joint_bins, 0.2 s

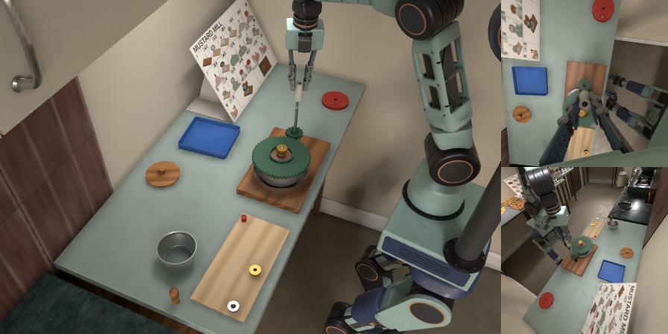R joints -25 18 -48 98 14 69 33, 475 -111 293, 1 -1 -100, -86 -51 0, 22. Torso joints 374. Base. Camera 12 888 1070, 37 -59 -72, -85 -53 0

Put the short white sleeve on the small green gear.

129 131 130 133 130 122 127 0 128 128 128 128
